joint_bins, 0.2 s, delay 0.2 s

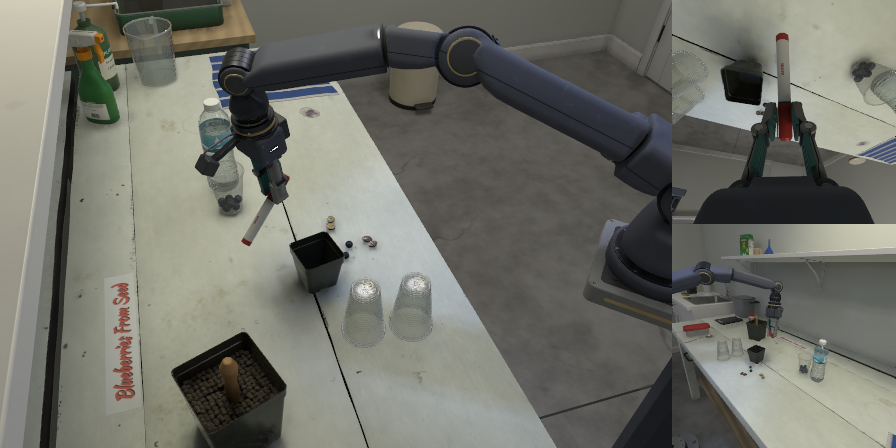R joints -3 66 29 42 -35 83 -48, 679 91 171, -5 -17 -98, 95 -31 0, 19. Camera 231 700 771, 35 -65 -67, -88 -48 0

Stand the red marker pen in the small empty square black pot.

116 122 119 133 116 142 125 0
